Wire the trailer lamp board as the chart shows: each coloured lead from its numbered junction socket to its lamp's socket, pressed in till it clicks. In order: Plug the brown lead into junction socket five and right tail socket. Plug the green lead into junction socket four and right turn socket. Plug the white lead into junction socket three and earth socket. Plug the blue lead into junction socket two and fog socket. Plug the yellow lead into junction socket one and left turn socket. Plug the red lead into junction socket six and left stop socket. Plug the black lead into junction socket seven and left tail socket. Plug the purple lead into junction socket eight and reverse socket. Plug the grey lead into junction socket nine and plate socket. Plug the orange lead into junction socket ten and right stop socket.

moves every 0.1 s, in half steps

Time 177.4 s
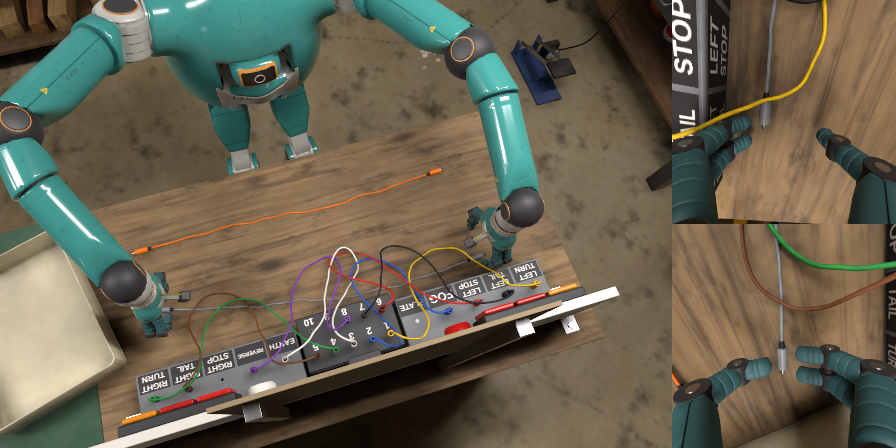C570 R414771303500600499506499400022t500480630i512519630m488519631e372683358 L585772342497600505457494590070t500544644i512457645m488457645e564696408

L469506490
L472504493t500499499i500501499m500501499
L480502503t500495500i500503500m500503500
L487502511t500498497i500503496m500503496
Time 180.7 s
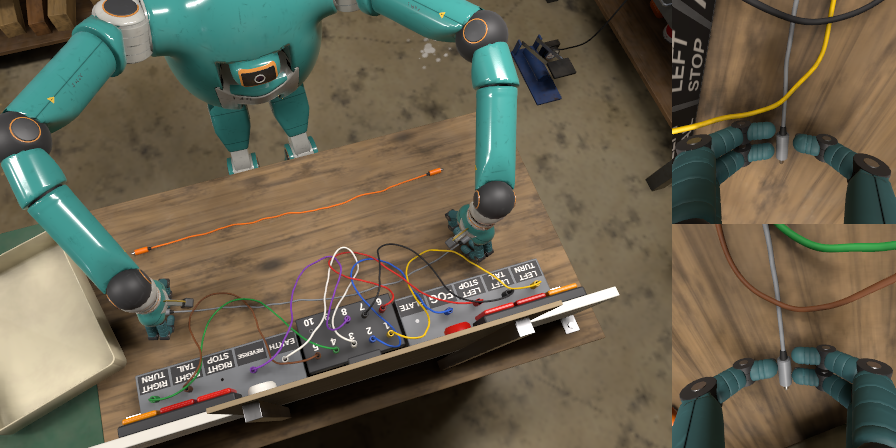C570 R414778303500600500502500400012t500485627i512515629m488515629e373687357 L576778345500600500442500581016t500517629i512484631m488483630e569692415

R499510503t500503500i500497500m500497500 L500508500t500495500i500505500m500505500
R499512503t500508497i500494499m500494498 Li500505500m500505500
Rm500494498 L499502498t500497500i500505500m500505500
Rt500506498i500495499m500494499 Lt500502500i500505500m500499500
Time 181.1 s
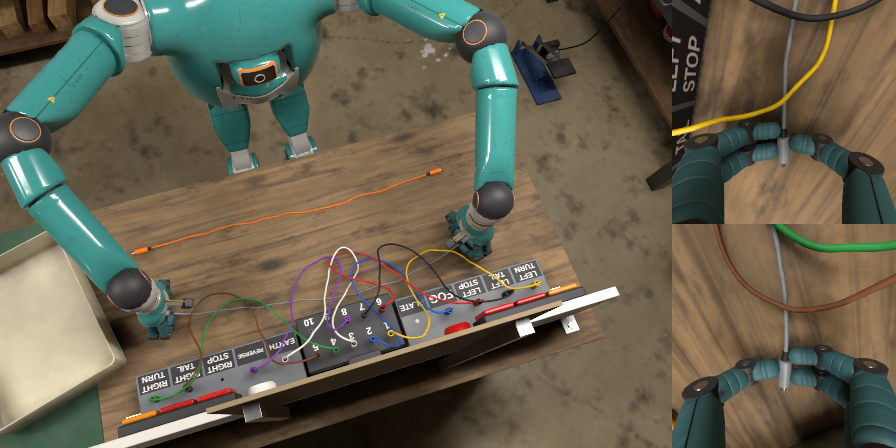C570 R414778302500600500502500400007t500488627i512512628m488512628e373688357 L576779345500600499442500582007t500513630i512489631m488488631e569693414

R499510503 Li500505500m500499500
Rt500506498i500495499 Lt500498499i500501499m500502499
Rm500494499 Lt500494497i500503498m500506498
Ri500495499 Lt500490495i500505496m500509496
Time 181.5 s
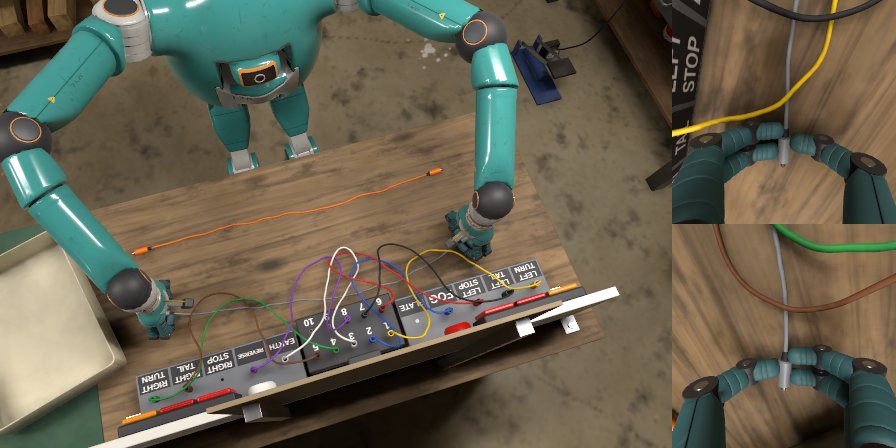C570 R414778302500600500502500400006t500488627i512512628m488512628e373688356 L575779345500600499442500582006t500514629i512491631m488488630e569693414

Lt500490495i500507496m500509496
hold
R499508503t500509496i500493498m500492498 L500498500t500489494i500509495m500510495
R498494507t500515491i500488495m500487494 L499484503t500483489i500514492m500515492
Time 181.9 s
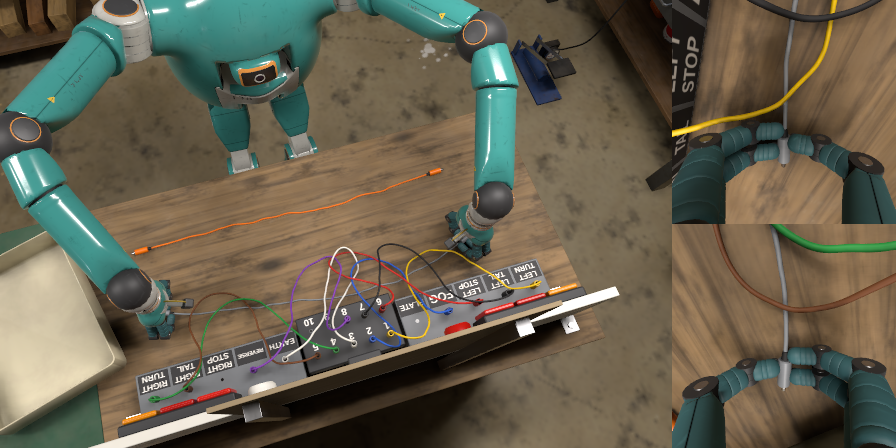C570 R414778302500600500502500400006t500488627i512511628m488512629e373688356 L575779345500600499442500582004t500512629i512492630m488489630e569693415

R494478513t500517489i500486493m500485493 L498468511t500481487i500515490m500517490
R489466528i500485492 L491460533t500481486i500516490e514458533
R485464546t500517488m500484491 L485466557m500518490
R477474564 L479476580
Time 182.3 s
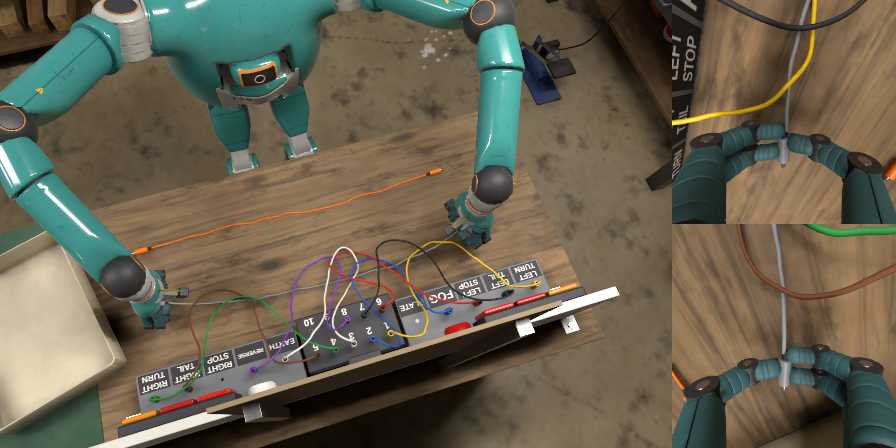C570 R412772308500600500502500400004t500489628i512511629m488511630e368683360 L573772352500600499442501582003t500511629i512492630m488489630e572685422

R472482579 L475484601
R469488588 L471490613
R471490588501500497500e424500549 L471490611501498502500
R490480566501502485500e426516549 L473482578493496509500e531504591
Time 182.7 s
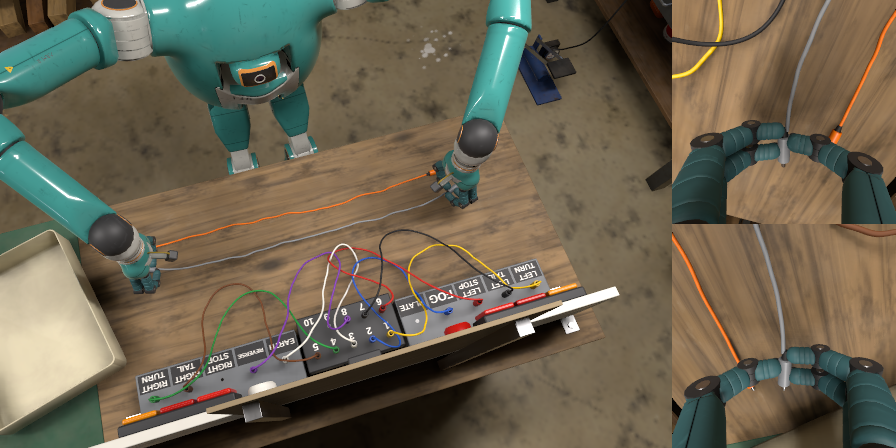C570 R405769326501600500502500400004t500489628i512511629m488511629e353680370 L567769374499600498442501581003t500511629i512492630m488490631e580680442

R513468536500504470500 L478470534483494517500
R540456500499506458500 L484458485473490525500
R563448474496508448500 L485450448467488531500
R576450459491512446500 L488450428461486532500
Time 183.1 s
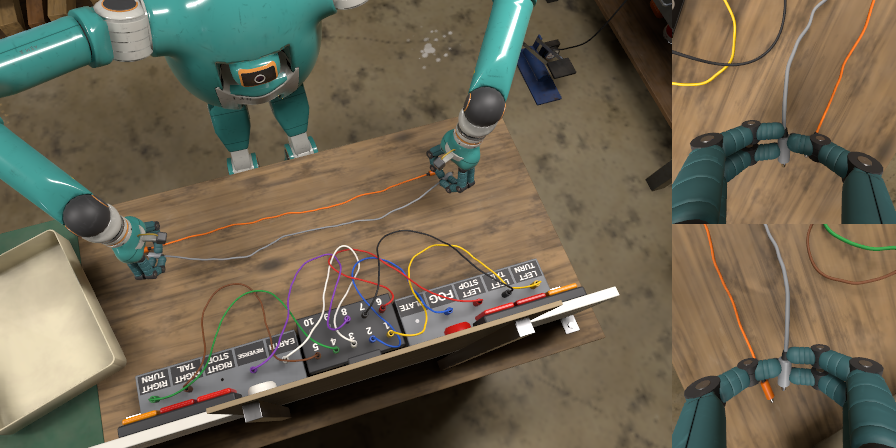C570 R414760328529596498497498400004t500489628i512510629m488511629e343683377 L563760373484596479436505576003t500511629i512492630m488490631e584682456

R587450453486514445500 L485448420458484530500
R592452455484518446500 L483448419457484529500
R597454456483520449500 L482450417457482527500
R600460454484522451500e521504477 L483456413456478525500
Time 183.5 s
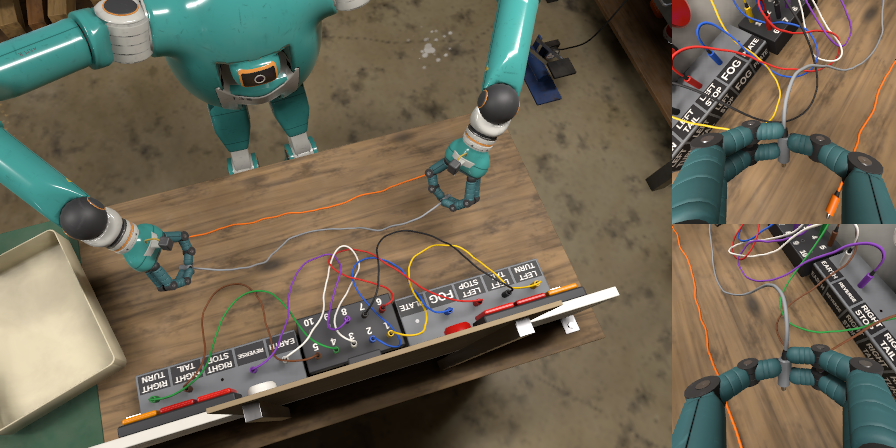C570 R434749318562576482483491402004t500489628i512510629m488511629e343685376 L559749355469580448425513565003t500511629i512492630m488490631e585684457

R601464456484522451500e528500472 L483462413457478522500
R599470457485522452500e538506465 L484466412457478522500
R597476458486522456500 L483474414459476522500
R596482460487522458500 L482480417462476523500
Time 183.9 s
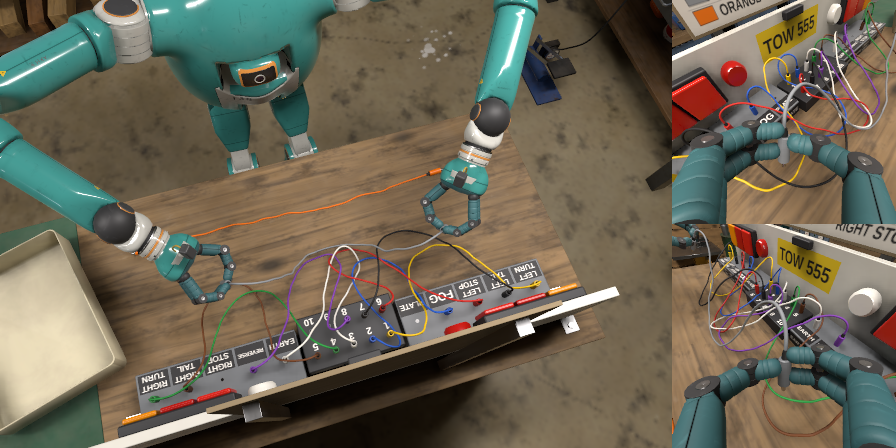C570 R455742308579549464464490407004t500489628i512510629m488511629e351685369 L556741335470555422413517546003t500511629i512492630m488490631e585686451

R598482459486520456500e576502451 L480482418462478523500
R596492460485520459500e585520447 L481496420463476520500e482510430
R595500463486522462500e596530447 L479502420465476520500e477518421
R596508465486528467500e610536451 L480512422466474517500e472530412
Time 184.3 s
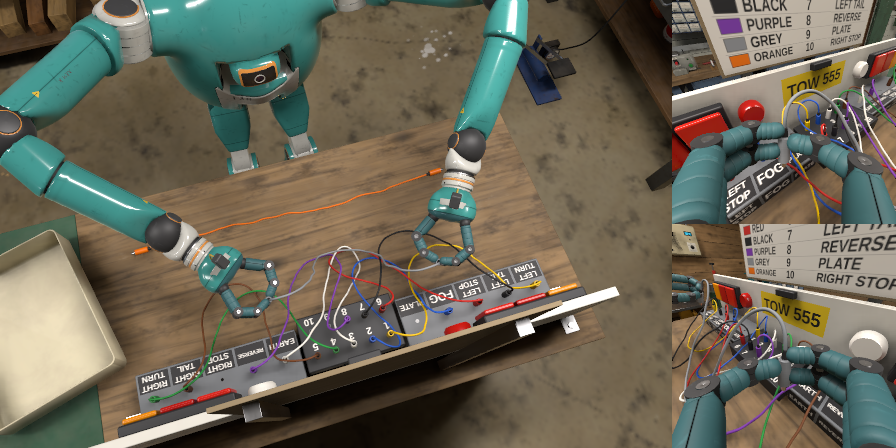C570 R476738299583520448448494415004t500489628i512510629m488511630e369688358 L552737317478526406404513526003t500511629i512492630m488490631e581688437

R596522466485532471500e622548455 L476526424468474516500e463544407
R592534472484536480500e632554466 L476540430471470513500e456554403
R582550478487538488500e633562479 L477552438476470509500e448562406
R566560488491536493500e616564491 L478560453481472505500
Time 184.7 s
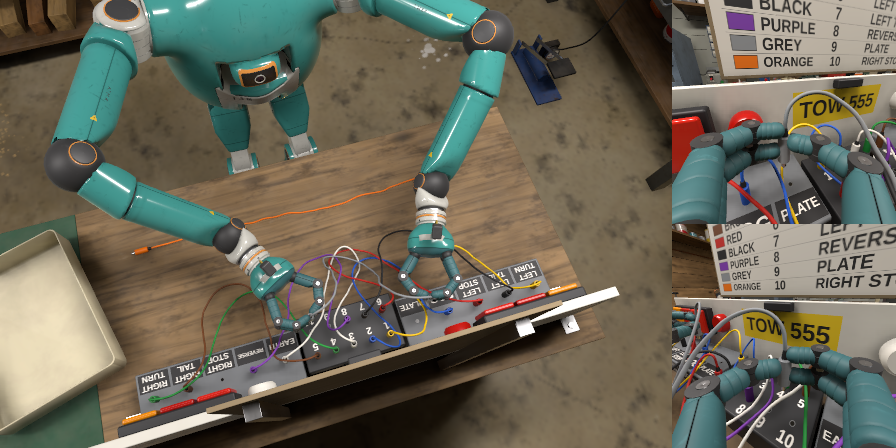C570 R495744292569502427427496431004t500489628i512510629m488511630e396699350 L548744302497504400400507503003t500511629i512492630m488490631e572699417

R547562495493530498500 L482562468488476502500
R526552501496518500500 L488554485494486502500
R510540503 L494540496498494501500
R503522501 L496524500
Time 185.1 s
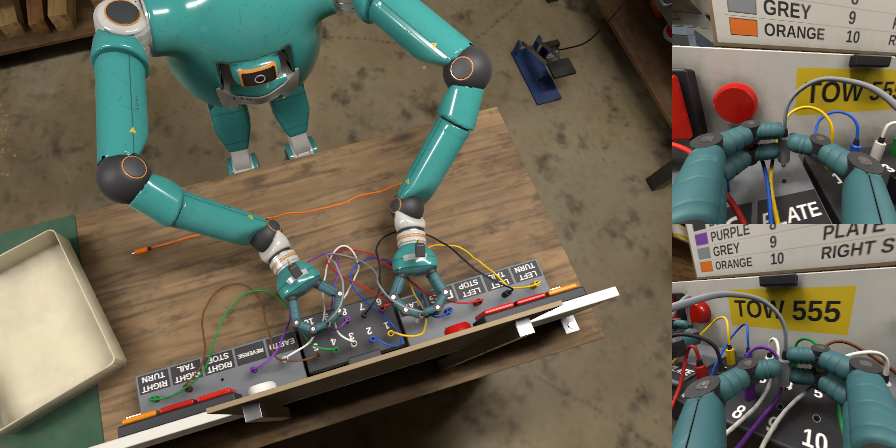C570 R501754292557498418418495443004t500489628i512510629m488511630e409710351 L546754298508498400400505492003t500511629i512492630m488490631e566709408

L497512499500500500500
R500502500
L498502501
hold
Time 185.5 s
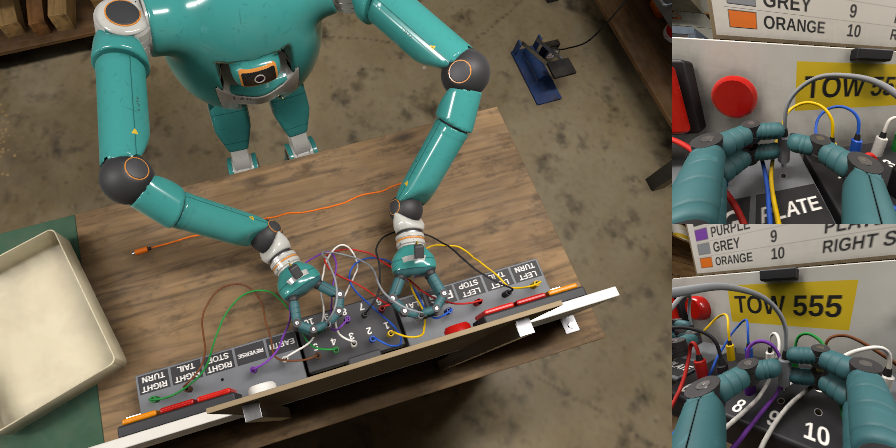C570 R501756292558498418418495443004t500489628i512510629m488511630e409711351 L546756297508498400400505492003t500511629i512492630m488490631e565710408

hold
hold
R499500498500502504500 L499502498
R498500494497502510500
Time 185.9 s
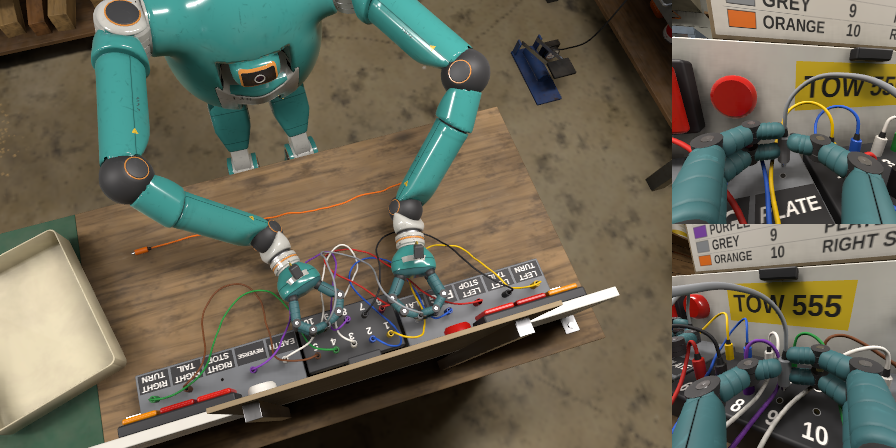C570 R501756291557499418418493443004t500489628i512510629m488511630e410710351 L545756297508498400400505492003t500511629i512492630m488490631e565710408

R500508496 L500504500
R501516497 L500504500
R509514507 L501504497501500502500
R517506517 L501504497
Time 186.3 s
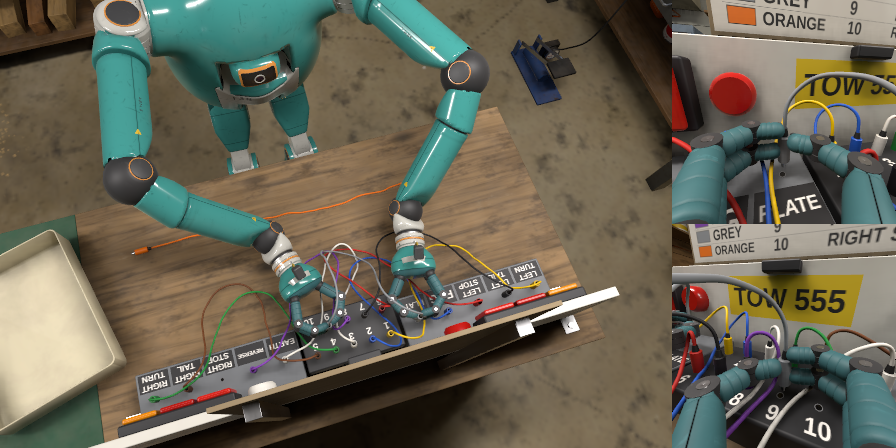C570 R502758292557499418418491443004t500489628i512510629m488511630e411711351 L546757297508499400400504492003t500511629i512492630m488490631e565710408

R523502521
R522500520 L500504500
R514500514 L501504497
R504500505 L501504497
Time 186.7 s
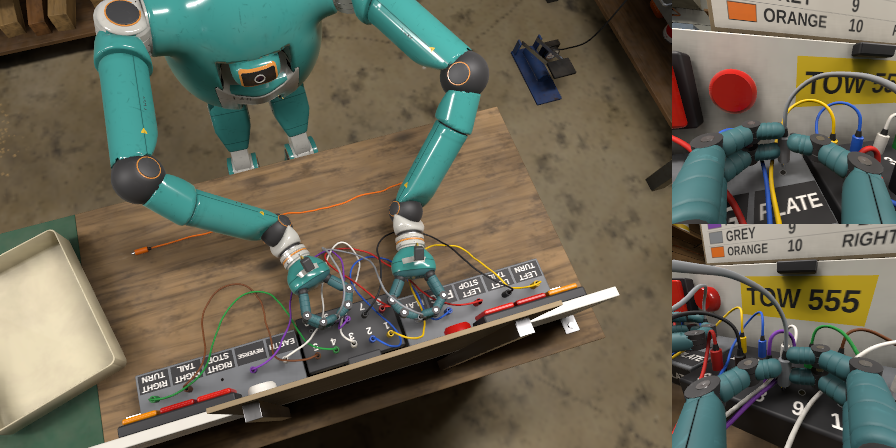C570 R505758296557500418418491443004t500489628i512510629m488511630e414712352 L546758297508499400400504492003t500511629i512492630m488490631e565711408

R491498493
R479496484 L499502498501500502500
R479498484 L499504498
R486500490 L499506498
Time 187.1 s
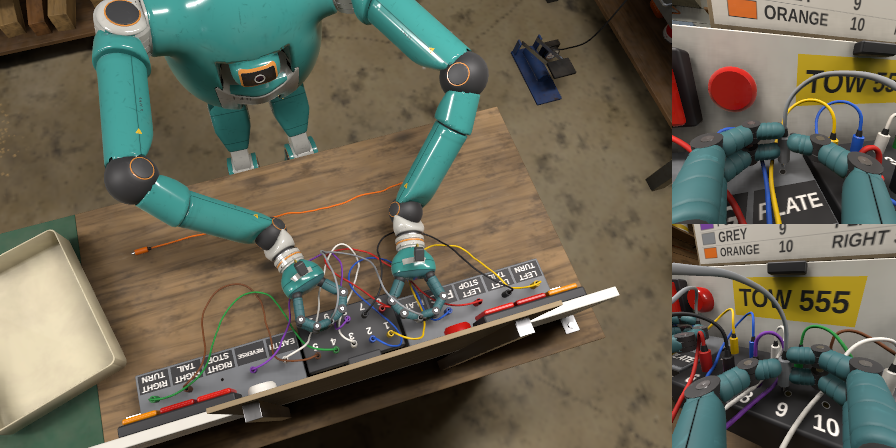C570 R502758293557500418418491443004t500489628i512510629m488511630e412711351 L546758297508499400400503492003t500511629i512492630m488490631e565711408

R492502495 L502508499
R497506497 L500510500
R499512498 L499516498
R500518500 L499520498
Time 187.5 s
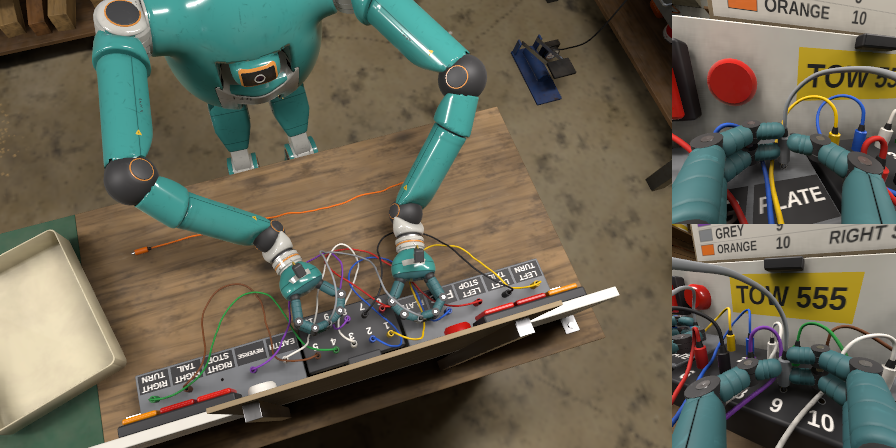C570 R501759293557499418418491443004t500489628i512511629m488511630e411712351 L546760297508499400400503492003t500511629i512492630m488490631e565713407

R500522500 L500524500
R500528500 L500532500503500501500
R500532500 L499536498504500500500
R500534500 L499538498
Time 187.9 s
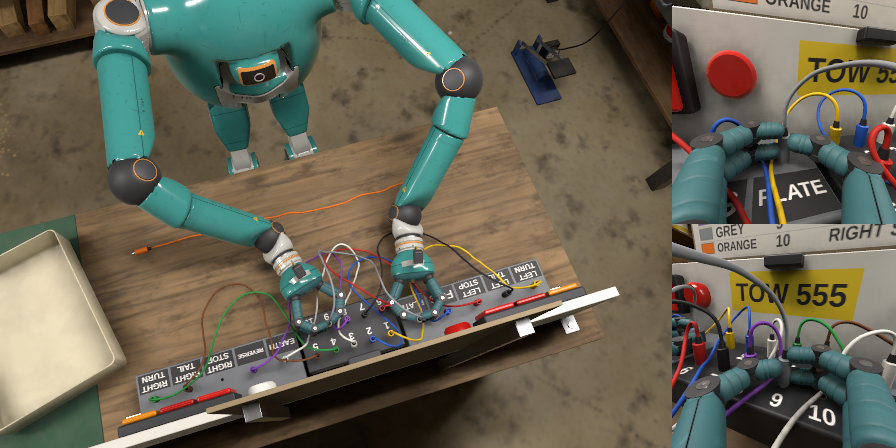C570 R501761293557498418418491444004t500489628i512511630m488511630e412715351 L546762297508498400400504492003t500511629i512492631m488490631e564715407

R502534499505500502500
R502524499
R502518499 L500522500
R500512500 L500516500
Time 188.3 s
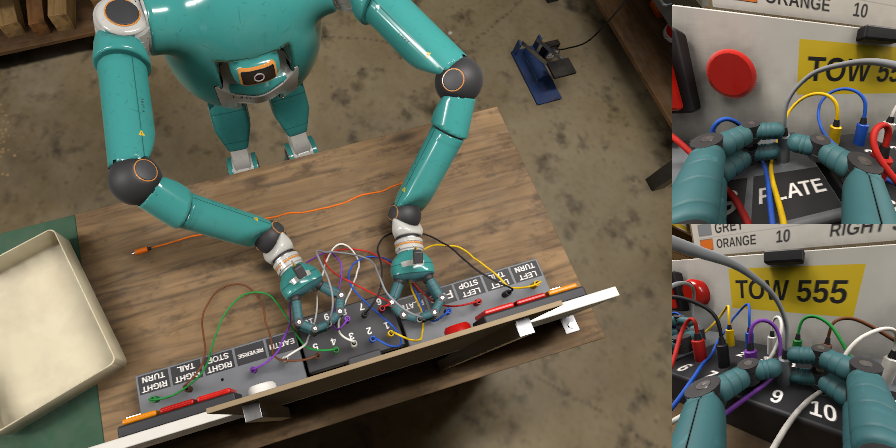C570 R501762293556499417418491444004t500489628i512511630m488511630e412715351 L546762297508498400400504492003t500511629i512492631m488490631e564715407

R500508500 L499512498
R502506499 L499510498
R502504499
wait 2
R502502499 L500504500
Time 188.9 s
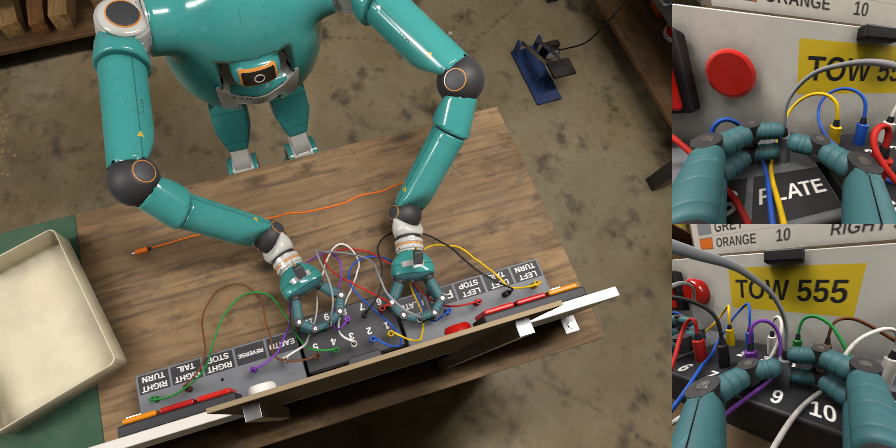C570 R501762293557500418418491444004t500489628i512511629m488511630e411714351 L546762297508499400400504492003t500511629i512492630m488490631e564715407

R502498499 L500500500
L499500498
hold
hold
R500500500t500515490i500487493m500485492 Lt500482487i500514491m500516490
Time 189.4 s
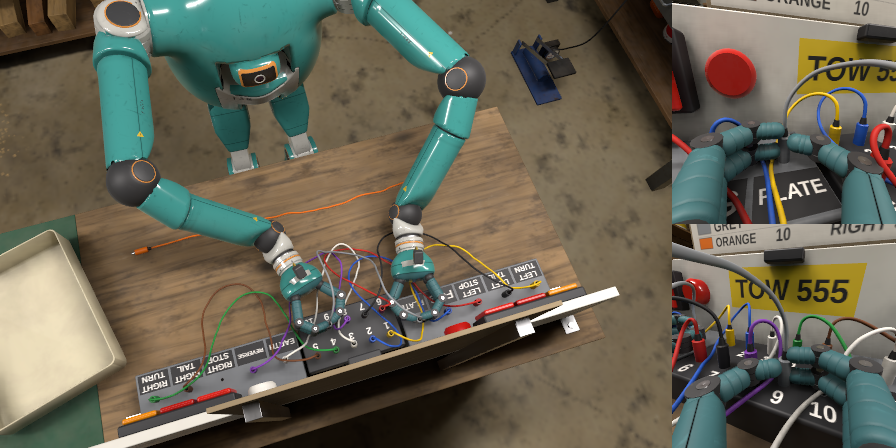C570 R501761293557500418418491444004t500489628i512510629m488511630e411714351 L546762297508500400400504492003t500511629i512492630m488490631e564714407

R500502500t500507496i500494497m500493496 L499504498t500491493i500505495m500507495
Rt500496500i500503500m500502499 Lt500503499i500495499m500497499
Rt500493502i500507501m500506501 Lt500507501i500491500m500493500
Rt500492502i500507501m500506501 L500504500t500508501i500490501m500493500
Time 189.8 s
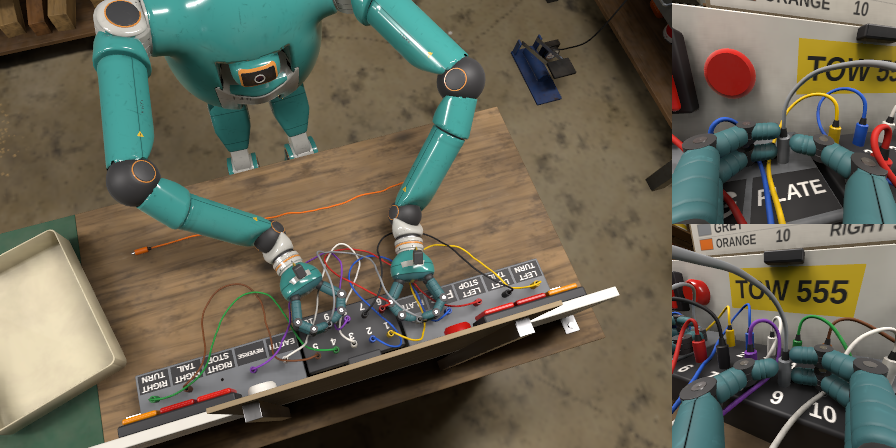C570 R501761293557500418418491444013t500485629i512515630m488515630e411714351 L546762296508500400400503492013t500516629i512486630m488485630e564714407

Rt500493502m500505501 Li500493501
Ri500502500m500504500 Lt500502500i500498500m500496500
hold
R499504498 Lt500499500
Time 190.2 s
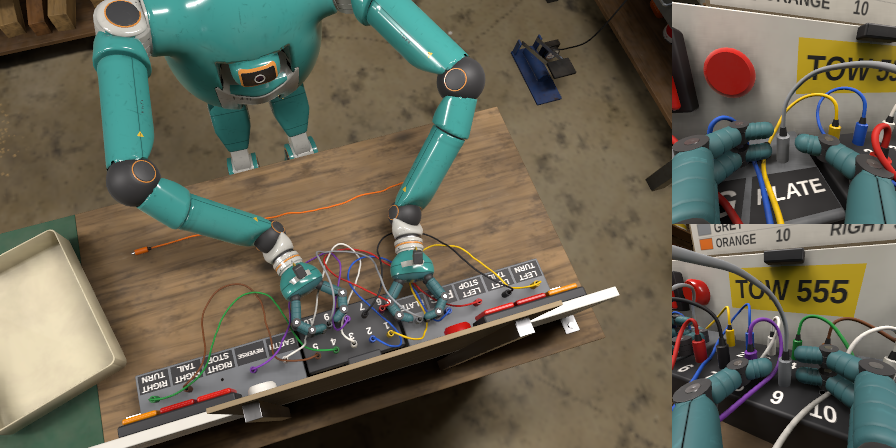C570 R501761293557500418418491444021t500480630i512518630m488519630e411714351 L546763297508500400400503492020t500519630i512482630m488481630e564714407

R499506498
Lm500500501
Rt500502499i500499500m500499500 Lm500501500
Rt500505498i500497499m500498499
Rt500507497i500496498m500496498 Lm500501500
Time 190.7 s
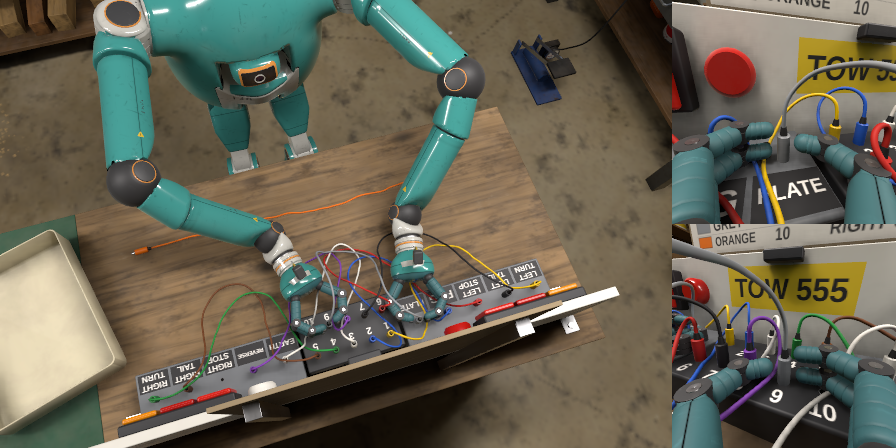C570 R501762293557500418418491444019t500481629i512517630m488519630e411714351 L546763297508500400400503492019t500518630i512482630m488481631e564714407

Lm500501500
Rm500497499 Lm500502500
Rt500502499i500499500m500498500 Lt500502500i500499500m500499500
R492502512t500501500i500500501m500499500e497492499 L499502513
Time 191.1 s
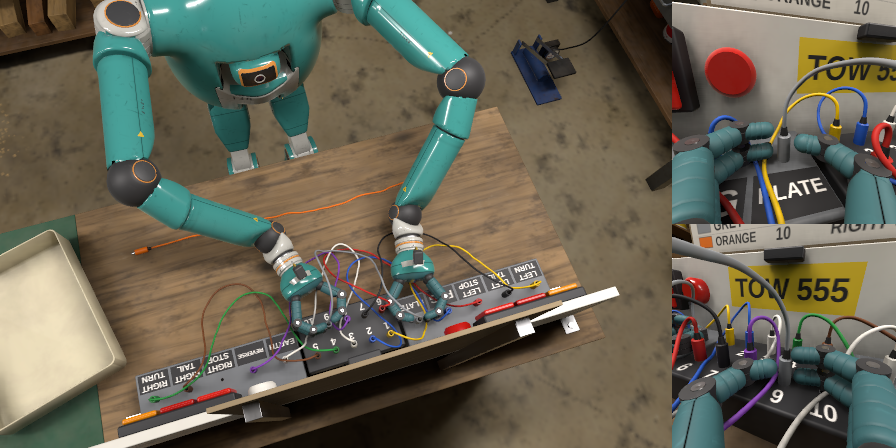C570 R501762293557500418418491444013t500485628i512515629m488516629e411714351 L546763297508500400400503492019t500519630i512482630m488482631e564714407

R482500526t500498501i500502501m500501501 L498502529e512488510
R469490533503492501500t500495501i500504501m500503501 L500490545504506500500i500499500
R461474534505482502500t500495501i500504501m500503501 L501476555508514499500
R457454527508470505500t500496501m500503501 L505458554514526497500
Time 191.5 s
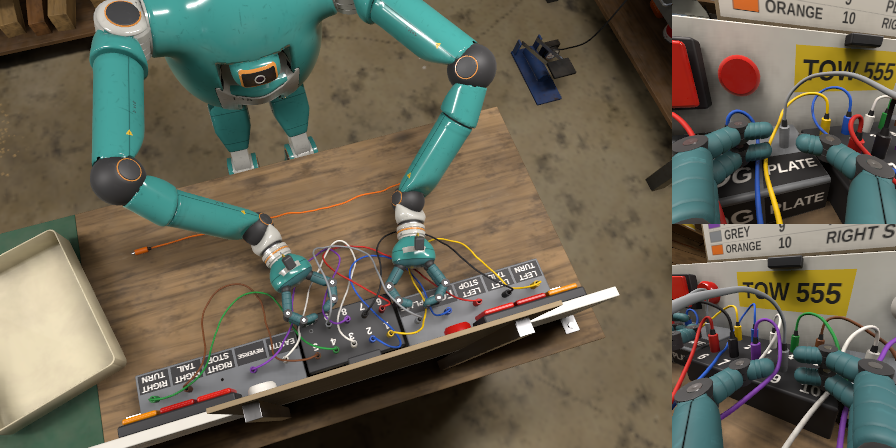C570 R496760299562502421422491439020t500481629i512518630m488518630e404708350 L546761305503503400400504497022t500520630i512481630m488481631e570709413

R454444519512460508500m500501501 L507450547522534496500
R448442515514460514500 L510446545527534492500
R444452516513464519500t500501500 L510452545527532488500
R439456520512468521500t500501500 L512458549529528485500
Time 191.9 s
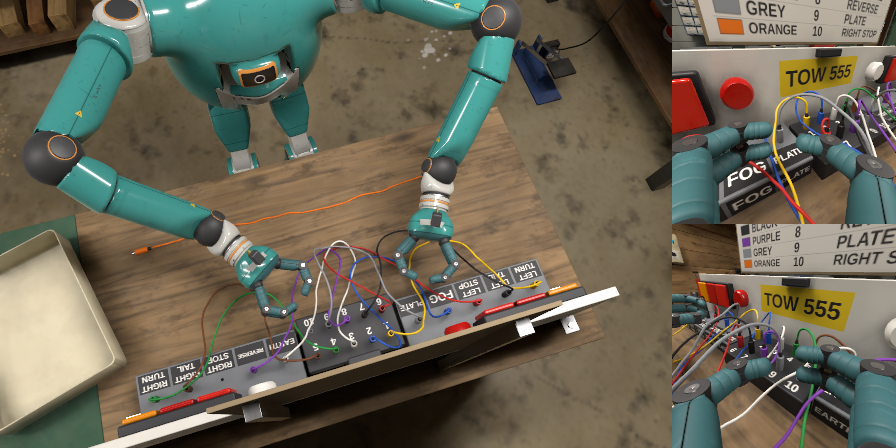C570 R485748303580516442442491419022t500479630i512519631m488519631e383692353 L547750316481522404403508521022t500520630i512481630m488481631e579694429

R436460524510472526500 L511462552529526481500
R429466528507474531500 L508466557530526478500
R426474530506476534500 L508472561531526476500
R419484528506478538500 L510482567533524473500
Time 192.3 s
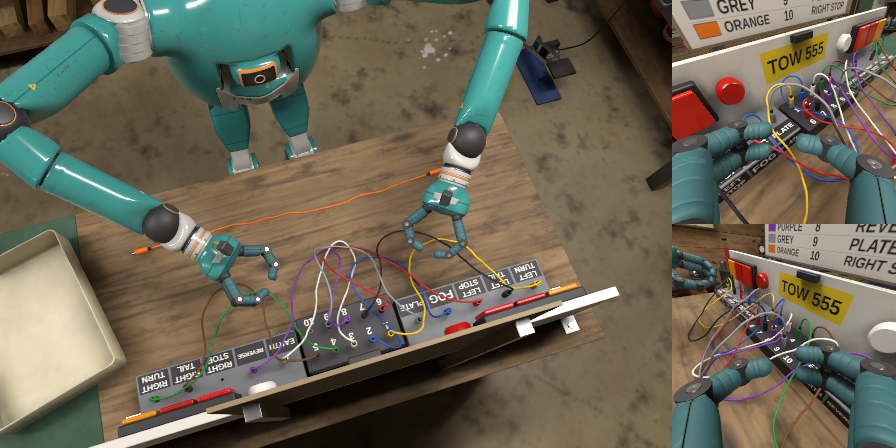C570 R473742308584534457459487410022t500480630i512519631m488519631e364683362 L548744326470542415409514539022t500520630i512481630m488481631e583686443

R413492530505478541500 L509490571532524471500
R407504532503478544500 L511500575532526471500
R404514534504478545500 L513510576532526471500
R400520535505476547500 L517520579535528472500
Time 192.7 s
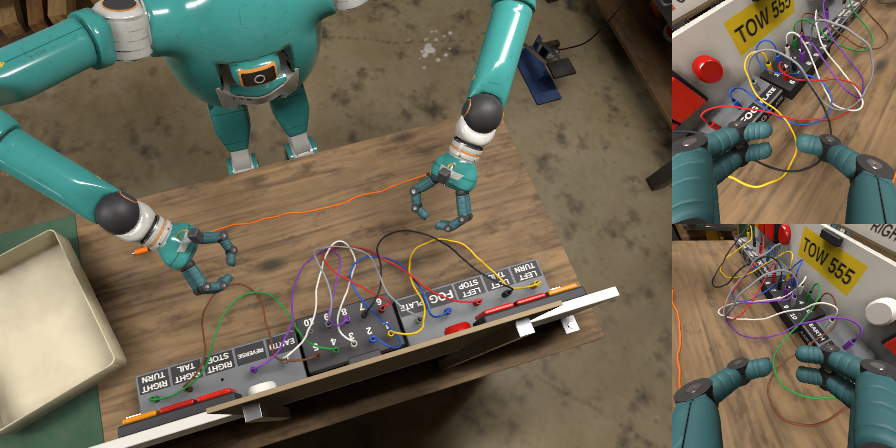C570 R450743317573563473482479404022t500480630i512519631m488519631e350680372 L551744345468570436424521561022t500520630i512481630m488481631e584682452

R397526538507474548500 L515526582535528472500
R396532541509474548500 L515532582535528472500
R398536542508476546500e482494521 L515536580535526472500
R401542543509478548500 L513542581536526472500
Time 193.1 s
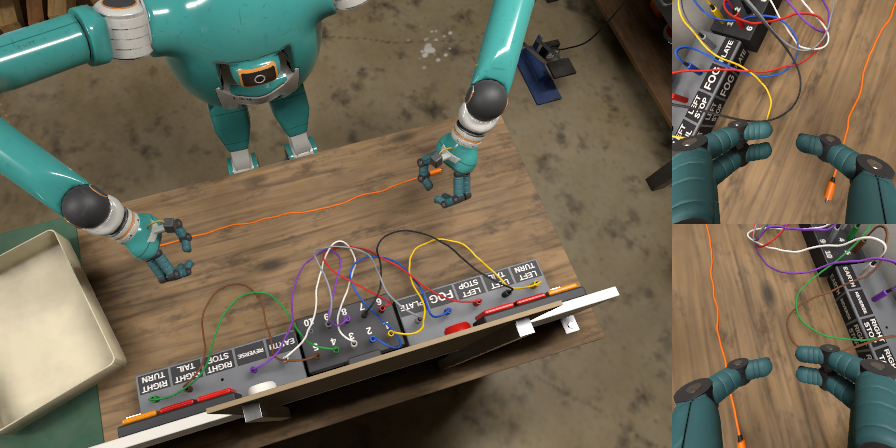C570 R427750326551585488506482402022t500480630i512519631m488519631e342680379 L555751363474589462442517580022t500520630i512481630m488481631e584681457

R405544542510478550500 L512544579536524472500
R409548536510480550500 L513548574535522472500
R414548532507484548500 L512548566533522473500
R429548526503488544500 L510548556527518475500e494492477
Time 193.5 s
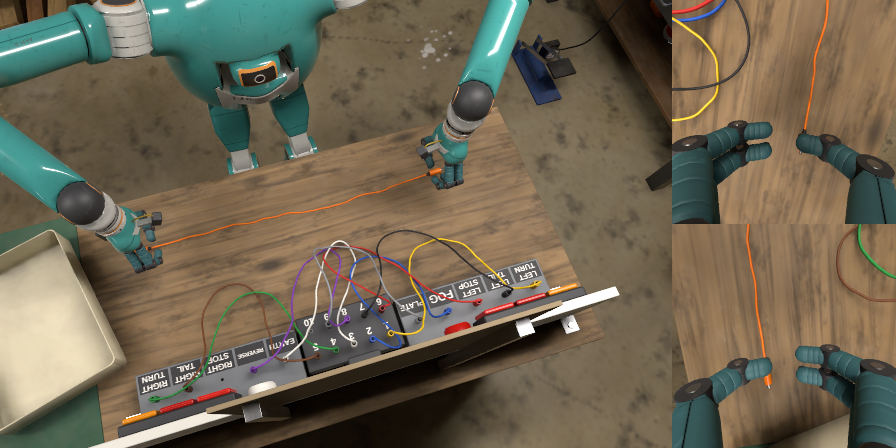C570 R409759333523597498523492403022t500480630i512519631m488519631e341680381 L558759378488598486457508590022t500520630i512481630m488481631e584681455

R445548518502492535500e506512487 L508546544520514480500
R466544513500496523500e505520485 L505542526512508487500
R485540506500498511500e505520485 L502538512506502493500
R498522501e504506492 L501522502
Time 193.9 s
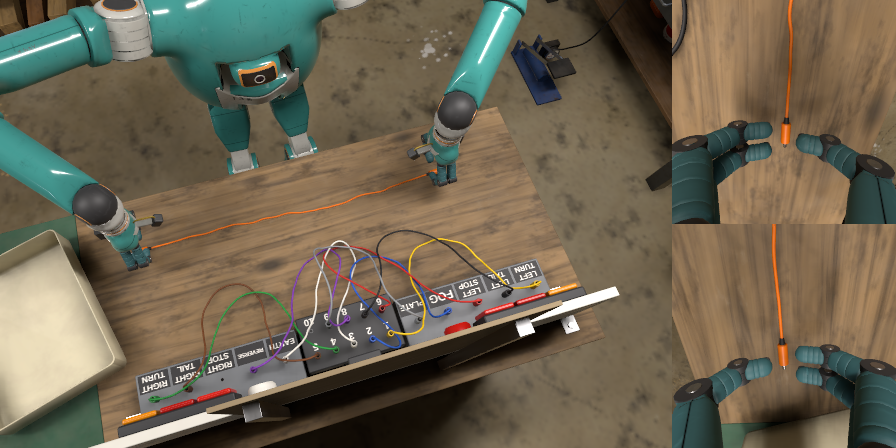C570 R398770337500600499529499404022t500480630i512519631m488519631e341683378 L560770387500600499466501594022t500520630i512481630m488481631e583681451

hold
hold
L500498500500500500500
hold
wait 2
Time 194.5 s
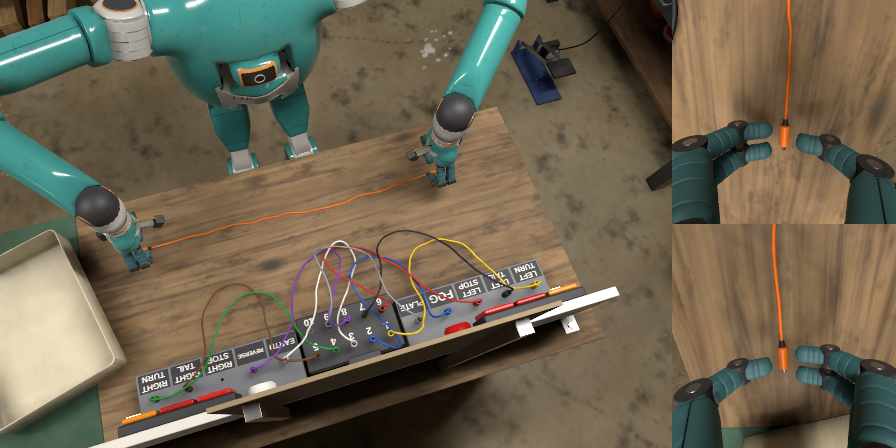C570 R398771337500600499529499404022t500480630i512519631m488519631e342683378 L560771387500600500466500594022t500520630i512481630m488481631e583681450

R500498500
hold
hold
R500500500501500502500
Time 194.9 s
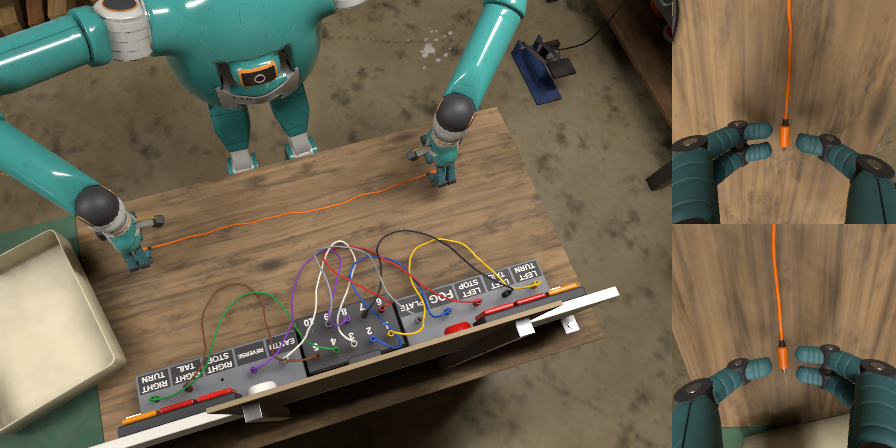C570 R398771337500600499529499404022t500480630i512519631m488519631e342683378 L559771387500600500466500594022t500520630i512481630m488481631e583681450

hold
R500508500t500501500i500499500m500499500 L500506500t500499500m500501500
R499526496502498499500t500504498i500497499m500497498 L499520503t500496498i500503499m500503499
R498538494502496499500t500501500i500499500m500499500 L499530503t500499500i500501500m500501500
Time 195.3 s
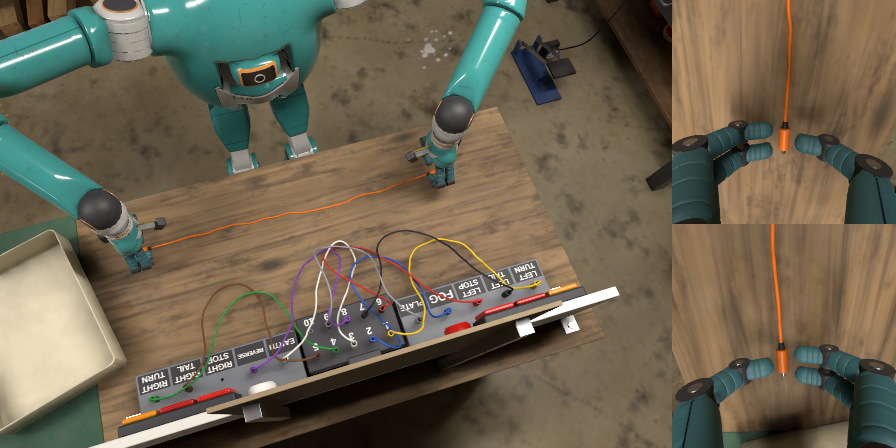C570 R398774337500600500530500405018t500482629i512517630m488517630e343684377 L559774387500600500466500594019t500518629i512482630m488482630e583681450

R499534496t500504498i500497498m500496498 L499530503t500496498i500503499m500503499
R502524499t500499500i500499500m500500501 L500524500t500500501i500501501m500501501
R501518502t500503499i500497499m500497499 L500518500t500499500i500502500m500502500e505516496
R500512500t500503501i500496501m500496501 L500510500t500500501
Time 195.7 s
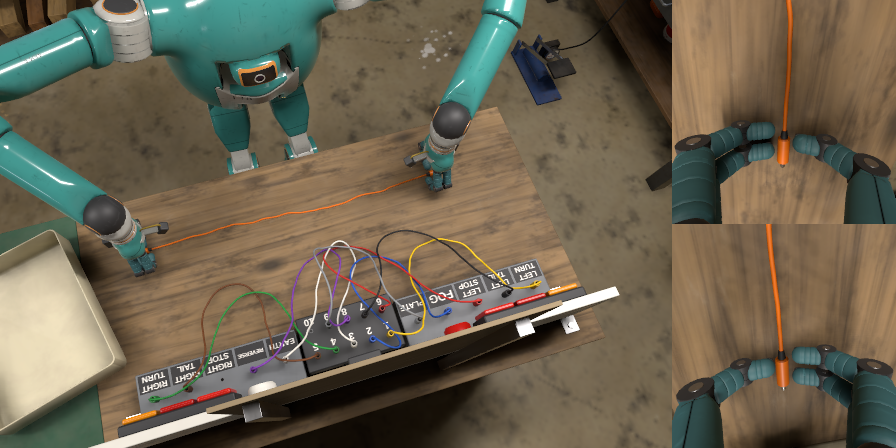C570 R398778336500600500531500405014t500484628i512515629m488515629e344685375 L559778387500600500466500594016t500517629i512484630m488484631e584684448

L500506500t500496501i500505500m500505500
R499512503t500503502i500497502m500497502 L500504500
Rt500498501i500497501m500502501 Lt500496500i500505500m500505500
Ri500496501m500502501 Lt500501500i500505500m500501500
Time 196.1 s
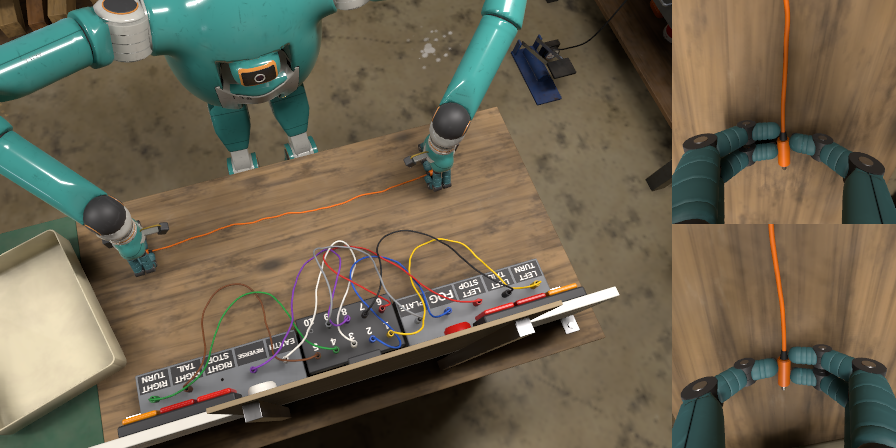C570 R398778336500600499531499405009t500486628i512512629m488513629e344685375 L559779387500600500466500594008t500514630i512489630m488488631e584684448

Rt500500501i500500501m500500501 Li500505500m500499500
Rt500504499i500499500m500497500 Li500505500m500499500
Rt500507497i500496499m500495499 L499500498t500496498i500501499m500503499
Rt500508496i500495498m500494498 Lt500492496i500503497m500507497
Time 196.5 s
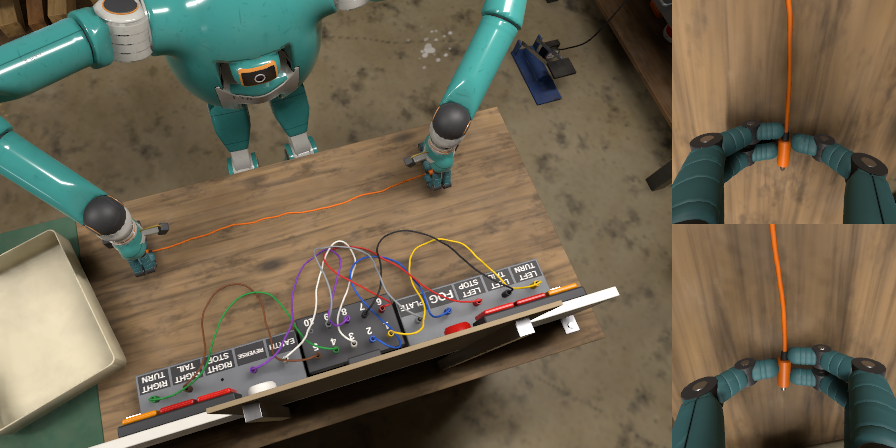C570 R398778336500600499531499405008t500487627i512511629m488512629e344685375 L559779387500600500466500594008t500515630i512492631m488487631e584684448

Rt500507497i500494498m500494498 Lt500489494i500506496m500510496
Rm500494498
hold
hold
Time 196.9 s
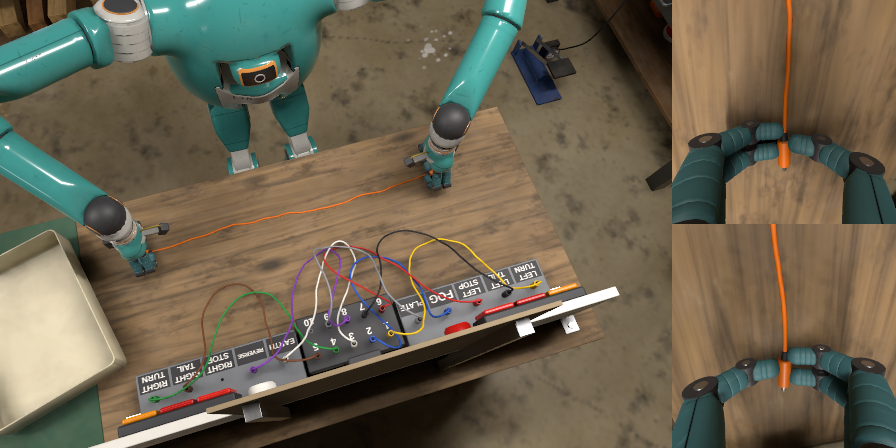C570 R398779336500600499531499405006t500488627i512511628m488512628e344685375 L559779387500600500466500594005t500512628i512491630m488489631e584684448

Li500507496
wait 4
R498508505 L500496500
R498492505t500511494i500490496m500490496 L500482500t500486492i500511494m500513493
R497474503t500516490i500486493m500486493 L499464498499500503500t500482488i500515491m500517490
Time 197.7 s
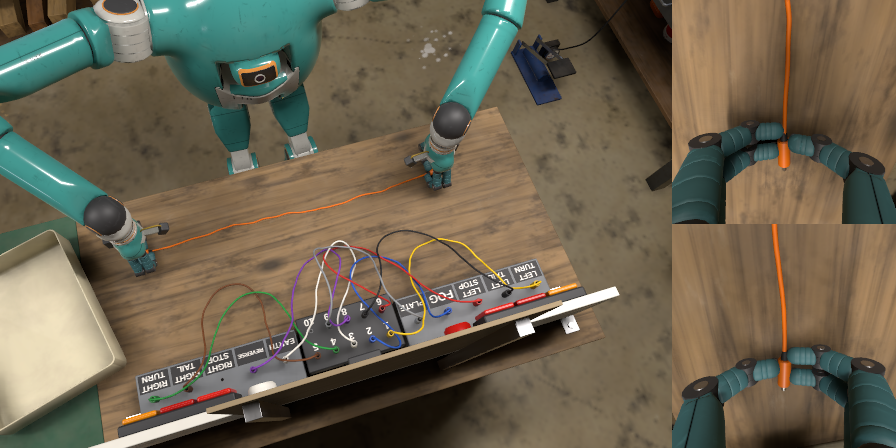C570 R398778336500600500531500405006t500488627i512511629m488512629e344685375 L559777387500600500466500594004t500512628i512492630m488489631e584684449

R504452492498502494500t500517489m500485492 L494450489493498511500i500516490m500517489
R511444483497506486500t500514491i500488494m500487494 L486444480487496524500t500482488m500518489
R519446470496510478500t500512493i500490495m500489495 L472442465477494536500
R525452459496514472500 L460446451471492543500
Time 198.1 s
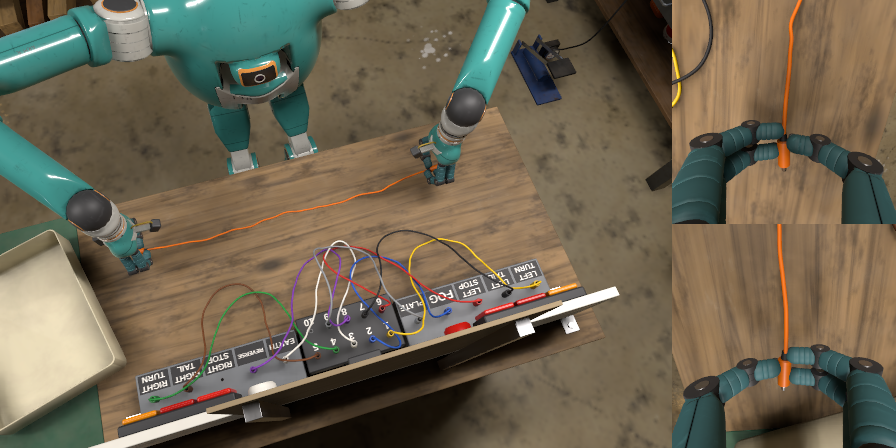C570 R400767333509600498526496404005t500489628i512510629m488511629e340684379 L556766382484598489463504593003t500511628i512492630m488489631e585684456

R528456454493516469500i500489495 L458452439467488544500
R531458450491518465500 L459454430463482544500
R531460450491518465500 L460458427461478540500
R532462448489518464500 L458460422463474539500
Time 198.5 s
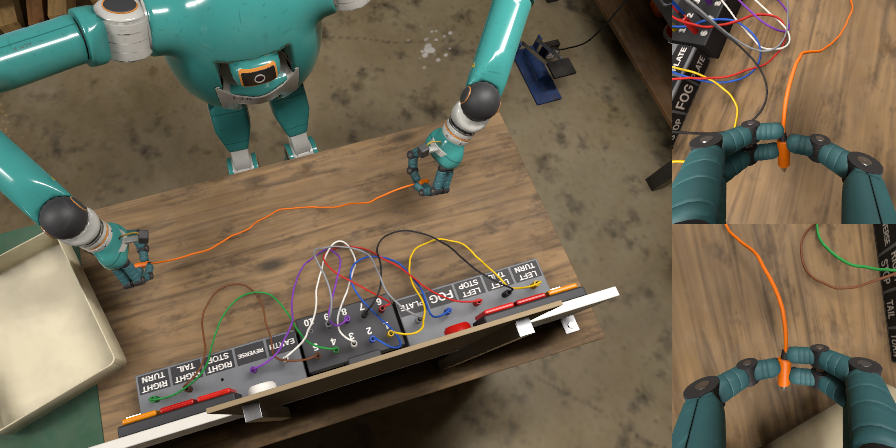C570 R407757322533594490511485402005t500488628i512510630m488511630e338684381 L546755367459583462449514585003t500511628i512492630m488489631e586686460

R534462447487518464500 L456468420466470536500e499502485
R534464449487520466500t500514492i500488494m500487494e501496502 L453474419468466535500
R535466451487520466500t500513492i500489494m500488494 L450476423469468537500
R535466451488520468500 L448478428471470536500
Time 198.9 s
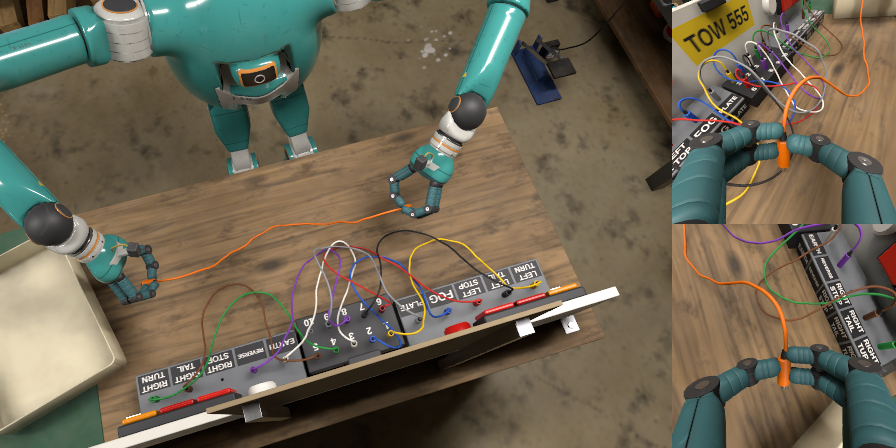C570 R415749310553581475492475403005t500488628i512510630m488511630e338684382 L536748349452558434427516567003t500511628i512492630m488489631e586687454

R533476451491520469500t500514491i500488493m500487493 L446480430473470536500
R534474449488522468500t500515490i500487492m500486492 L443476432475470535500
R534478449488522468500t500516490i500486492m500485492 L443478432476470534500
R534480449488522468500t500518488i500485491m500484491 L442478430476472532500
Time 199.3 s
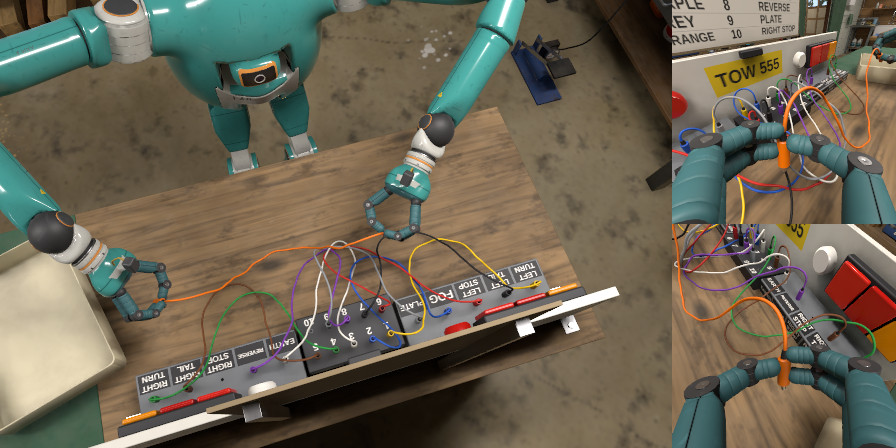C570 R423743299565565460471473408004t500489628i512510630m488511630e339686379 L525742333458532415412506547003t500511628i512492630m488489631e583689441

R534484449488524468500t500518487i500484490m500483490 L443480427476470528500
R536488448488526468500t500518487 L442482423479468523500
R538492447486526469500 L441486422480464516500
R537496446486526467500 L440494420483462511500
